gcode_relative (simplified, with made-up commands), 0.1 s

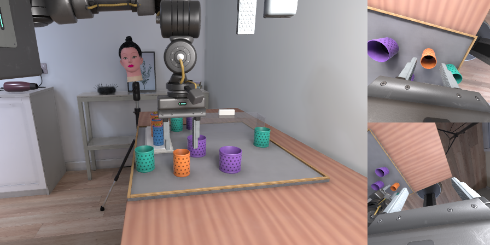R 574 -136 1134, 0 0 -100, 0 -100 0, 110. L 477 155 890, 0 0 -100, -98 -22 0, 58. Camera 517 -375 1094, -6 96 -27, 100 6 -1

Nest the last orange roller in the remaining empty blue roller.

T2 G91 G1 X0.1 Y0.0 Z-9.4
